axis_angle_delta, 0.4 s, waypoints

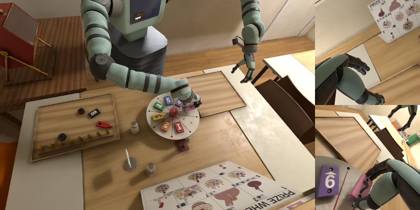R 575 -72 96, 2 -2 -100, 35 94 -1, 48, tips 12 7 104, 17 67 105, 4 68 105. L 623 193 192, -7 -29 -96, -97 25 -1, 58, tips 13 -4 105, 18 -75 105, 4 -75 105. Base. Camera 765 -479 706, -40 39 -83, 62 78 7

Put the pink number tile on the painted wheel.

right position: 0.0 0.1 -1.2; rotation: 0.02 -0.96 -0.27 0.4; gripper: 3.3; thumb: 0.2 3.1 -0.7; index: 0.0 -2.1 -0.4; middle: 0.0 -1.2 -0.2
left position: 0.0 0.0 0.0; gripper: 5.8; thumb: 0.0 0.0 0.0; index: 0.0 0.0 0.0; middle: 0.0 0.0 0.0
